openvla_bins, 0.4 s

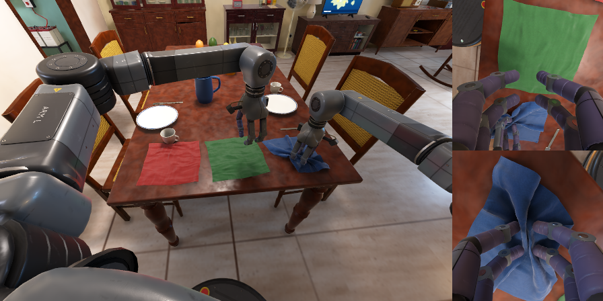R 329 26 788, 0 69 72, -67 54 -51, 18, tips 22 -19 175, 22 18 174, -22 17 174, -22 -15 174. L 89 -55 691, 0 70 72, -34 -67 65, 26, tips 22 23 176, 22 -22 176, -22 -22 176, -22 22 176. Camera 1374, 0 -69 -72

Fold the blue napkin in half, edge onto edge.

137 151 106 128 128 128 26 128 128 128 128 127 128 128 127 128 128 129 128 128 128 128 128 128 128 43 128 128 128 128 128 128 128 128 128 128 128 128
